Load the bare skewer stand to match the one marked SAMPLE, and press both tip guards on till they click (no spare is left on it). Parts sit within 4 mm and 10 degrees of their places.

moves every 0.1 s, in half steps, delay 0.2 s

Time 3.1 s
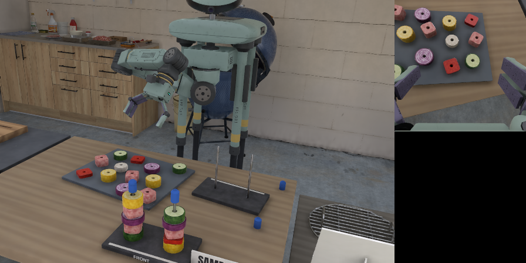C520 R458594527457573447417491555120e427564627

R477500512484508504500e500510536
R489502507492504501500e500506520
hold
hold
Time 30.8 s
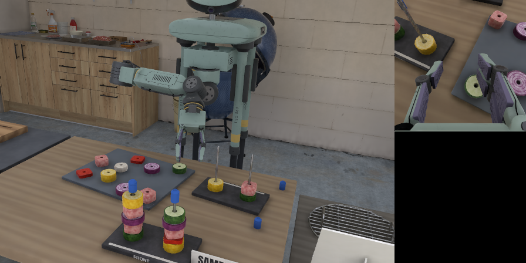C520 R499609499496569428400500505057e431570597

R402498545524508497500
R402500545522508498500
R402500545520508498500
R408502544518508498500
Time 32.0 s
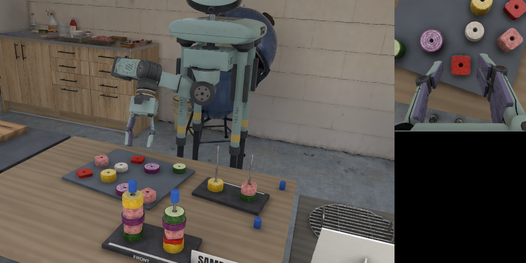C520 R459609519492587452401500516057e425571629

R497524490
R497532490
R499534490
R499530492
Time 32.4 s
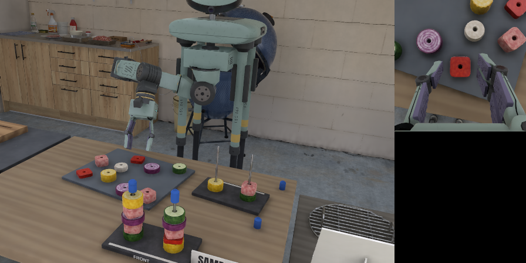C520 R458614518492587452401500517057e425572628

R499524494
R500514496
R500510496
hold
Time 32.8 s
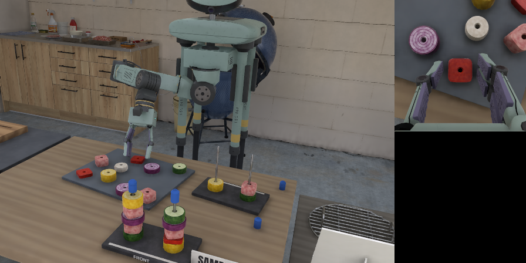C520 R458618516492587452401500517057e424574627

R500502500
hold
hold
R500500500500500500479
hold
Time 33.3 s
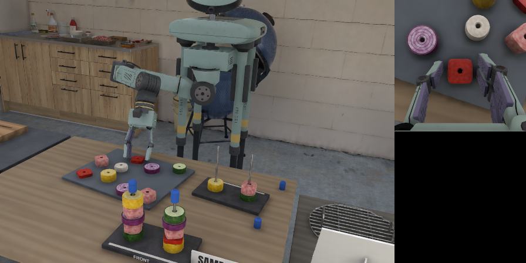C520 R458619516492587452401500517057e424575627

hold
hold
hold
hold
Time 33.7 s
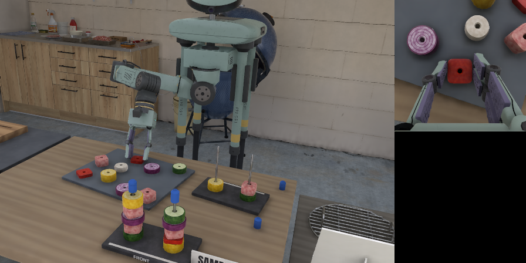C520 R458619516492587452401500517042e424575627

R500498500
R504480498
R509456493
R528438481500504500500
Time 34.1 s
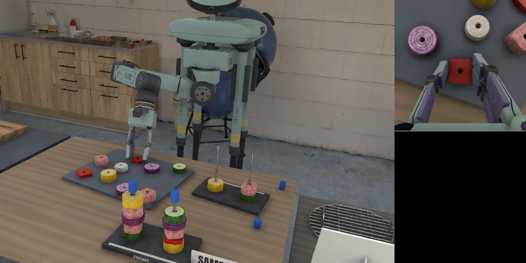C520 R458619516492587452401500517039e424574627

R547432467500506500500
R564434455500508502500
R569440452500510502500
R577446450500512500500
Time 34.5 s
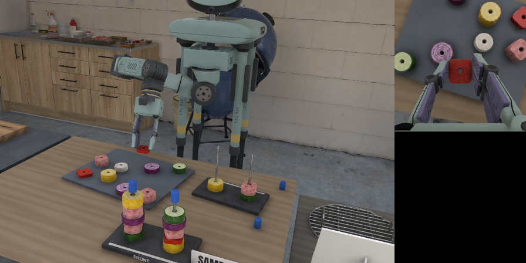C520 R467604510490588453402500521039e428564616

R577452450500512500500e536478404
R579456449500512500500e537504393
R583458449500514500500e547506390
R585460449498514500500e560482405
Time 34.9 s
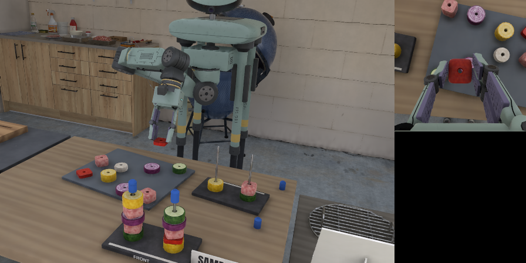C520 R481595500486588454404500528039e433557601

R587460448498514500500e567482408
R585464449498512500500e573492408
R587470448500512500500e579490415
R585478449500510502500e583480429
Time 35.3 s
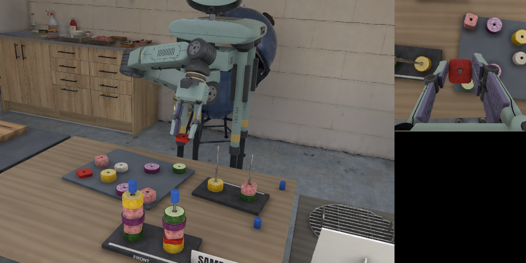C520 R498586489482588455407500538039e445556580

R585484451498510500500
R570496460498508500500
R553502468498504500500
R528504483
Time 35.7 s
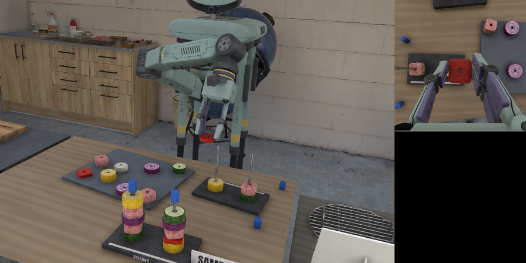C520 R517582478478588458411499545039e465552561

hold
R500500500
hold
hold
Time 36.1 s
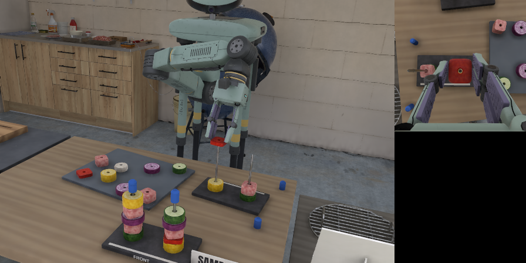C520 R521583475477587457411499546039e469552559

R498506500
R498512500
R500518500
R500520500
R500526500
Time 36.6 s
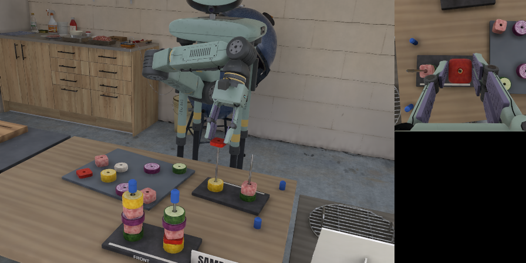C520 R521584475478587457411500546039e468553559

R500534500
R500546500
R500558500
R500564500
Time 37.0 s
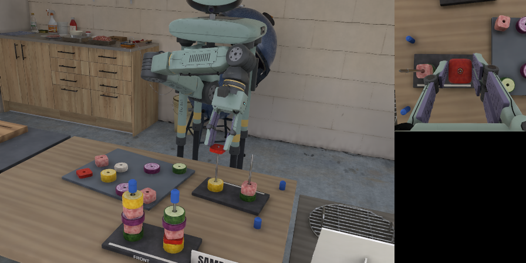C520 R521589475477587457411500546039e467555558

R500562500
R500564500
R500560500
R500548502
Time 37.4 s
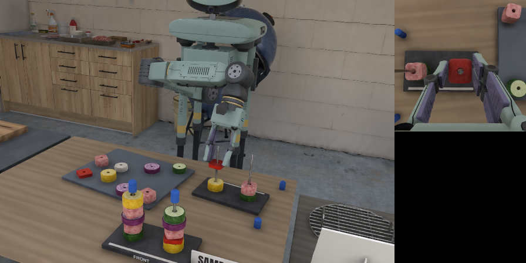C520 R521602475477587457411499546039e465560558

R500530500
R500516500
R500508500
hold
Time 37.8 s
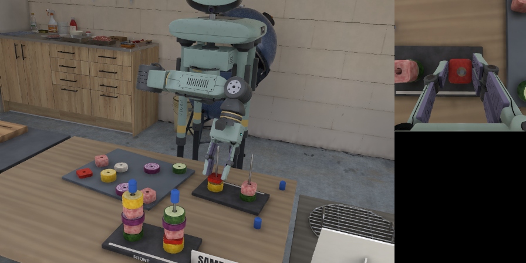C520 R521612475478587457411500546039e463565557

hold
R500502500500502500517
hold
hold
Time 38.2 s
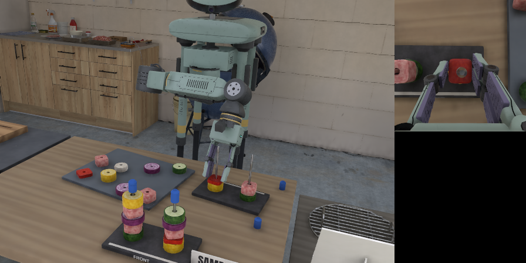C520 R521613475478587457411500546040e463565557

hold
hold
hold
hold
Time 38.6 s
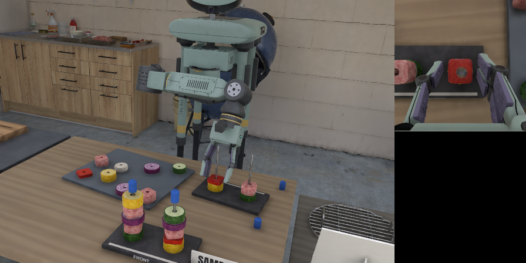C520 R521613475477587457411500546057e463565557

hold
R504490522
R505478544500500500497
R485472564496506502500
R456476573492512505500e453482545
R427482570490516505500
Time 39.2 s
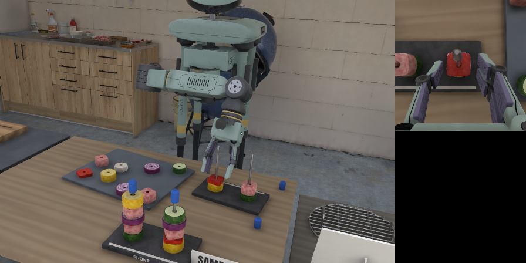C520 R522611480477587457411500546055e462564558

R410488560491518507500
R402494547489520509500
R398496539489522509500
R395498531489524509500
